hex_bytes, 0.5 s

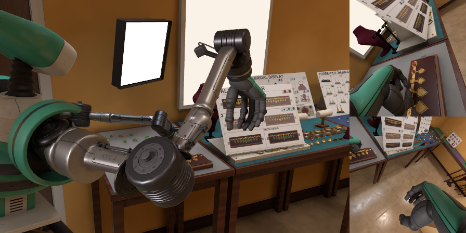R 162 262 747, -13 98 -13, 70 19 69, 36, tips 15 21 124, 21 72 125, 4 72 125, -12 73 122, -27 75 109. L 30 564 1187, 4 100 5, -58 7 -81, 0, tips 18 -36 107, 19 -58 108, 6 -44 74, -10 -40 66, -21 -39 60. Base. Camera 600, 1 31 95, 100 -2 0

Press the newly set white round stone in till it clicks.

8008008008008008009F28008008008008008008008008008008008008008008007ED81187E800800800FFF8007C4802806837802800800800800800800800800800800800800
